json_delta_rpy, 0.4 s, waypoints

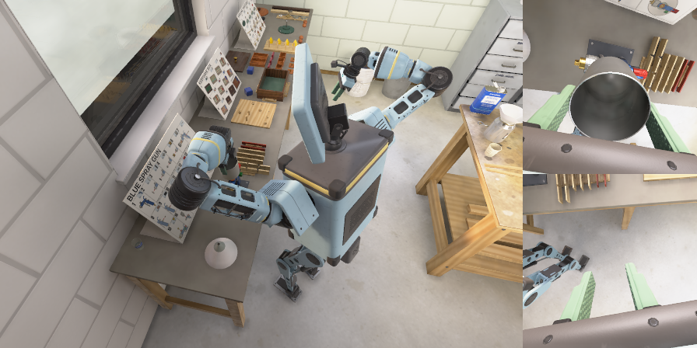R 268 -415 1222, 26 21 -94, 65 -76 1, 40. L 392 182 1133, 11 -17 -98, 50 -84 20, 86. Base. Camera -245 659 2079, 41 -45 -79, -73 -68 1

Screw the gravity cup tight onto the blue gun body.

{"right": {"position": {"x": -0.6, "y": -0.3, "z": 0.4}}, "left": {"position": {"x": 4.1, "y": -4.4, "z": -2.0}, "rotation": {"roll": 0.1, "pitch": 0.1, "yaw": 0.0}, "grip": 0.70}, "base": {"forward": 0.4, "left": -0.4, "turn_left": 0.0}}
